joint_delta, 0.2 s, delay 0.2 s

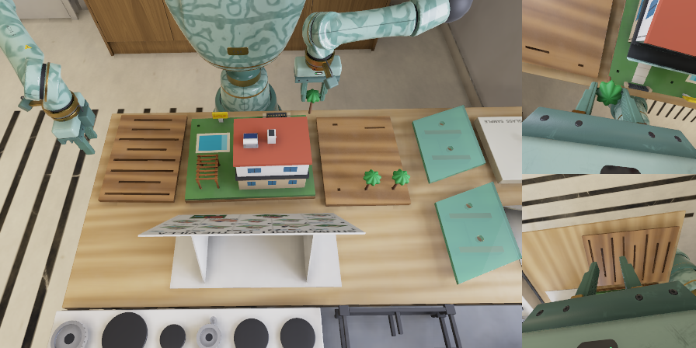R joints 91 65 -103 103 -121 90 96, 439 -361 172, 0 0 -100, -99 -11 0, 38. L joints 69 57 -90 140 -148 105 51, 281 206 153, 0 0 -100, 2 -100 0, 41. Torso joints 410. Base. Camera 938 73 878, -49 -1 -87, 1 100 -2

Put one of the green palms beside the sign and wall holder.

R500500500500500500500500 L513277497453466596613495 B500500500
